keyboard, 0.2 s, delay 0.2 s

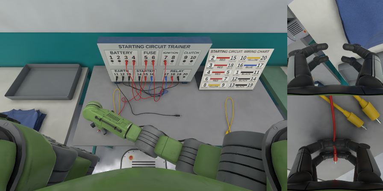R -256 778 207, -5 100 -4, 65 0 -76, 0, tips 19 -7 127, 18 4 126, -18 10 128, -18 -10 128. L -640 617 154, 4 100 6, -89 1 45, 33, tips 19 25 131, 18 -24 131, -18 -24 131, -18 24 131. Base. Head 0 60. Camera 1593, 0 87 50, 100 0 0

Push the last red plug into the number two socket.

R> r11 L> x1
